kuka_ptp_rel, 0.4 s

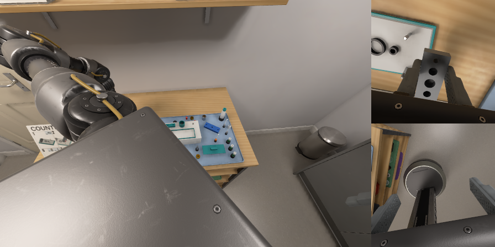R joints 125 33 -105 130 -74 25 -173, 408 -206 393, 0 0 -100, 0 -100 0, 110. L joints 70 107 -117 87 -44 8 -51, 118 740 102, 0 0 -100, 84 -55 0, 37. Torso joints 896. Base. Head 52 54. Camera 96 58 733, 37 46 -81, 78 -62 0

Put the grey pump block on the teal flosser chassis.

R: PTP_REL {A1 0.16, A2 0.00, A3 0.02, A4 -0.31, A5 -0.11, A6 0.30, A7 -0.30}
L: PTP_REL {A1 1.45, A2 -1.25, A3 -7.52, A4 -7.96, A5 5.25, A6 6.17, A7 -2.40}
L: GRIP(27.3)
SET_torso({t1 -2.0})
